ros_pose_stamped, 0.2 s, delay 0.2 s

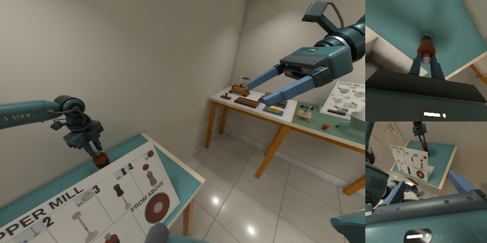R 362 -241 475, 22 76 -61, 94 -33 -7, 110. L 518 283 192, 0 0 -100, 93 -37 0, 23. Base. Camera 117 -14 578, 82 -13 -56, -16 -99 0
right_pose: {position: {x: 0.3625, y: -0.2410, z: 0.4751}, orientation: {x: -0.740, y: -0.509, z: -0.341, w: 0.279}}
right_gripper: {position: 0.1100}
left_pose: {position: {x: 0.5175, y: 0.2830, z: 0.1923}, orientation: {x: -0.828, y: -0.560, z: 0.001, w: 0.001}}
left_gripper: {position: 0.0234}
base: {forward: 0.0000, left: 0.0000, turn_left: 0.000}

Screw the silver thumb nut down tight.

left_pose: {position: {x: 0.5175, y: 0.2831, z: 0.1923}, orientation: {x: -0.859, y: -0.512, z: 0.001, w: 0.001}}
left_gripper: {position: 0.0000}
base: {forward: -0.0002, left: 0.0001, turn_left: 0.000}
